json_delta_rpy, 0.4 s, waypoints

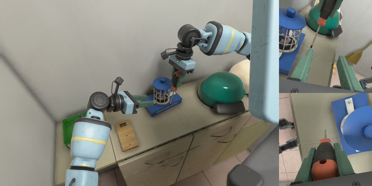R 525 -91 231, -3 19 -98, 99 -15 -6, 31. L 523 76 219, -19 -91 -36, -97 10 24, 44. Base. Camera 176 323 690, 61 -37 -71, -57 -82 -6

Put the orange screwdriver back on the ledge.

{"right": {"position": {"x": -12.1, "y": 89.8, "z": 2.5}, "rotation": {"roll": 9.9, "pitch": 6.3, "yaw": -0.9}, "grip": 0.00}, "left": {"position": {"x": 0.1, "y": 0.2, "z": -0.2}}}
